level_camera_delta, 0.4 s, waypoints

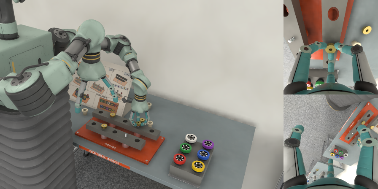R -142 525 824, 0 100 0, 45 0 89, 142, tips 0 -82 147, 71 41 147, -71 41 147. L 39 875 1158, 0 100 0, -13 0 99, 24, tips 0 20 146, 17 -10 145, -18 -9 146. Base. Camera 971, 3 52 86, 100 -6 0

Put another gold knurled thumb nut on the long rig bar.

R500500500500500500500 L500501500500625500485t500489495i486510492m515508493 B500500500
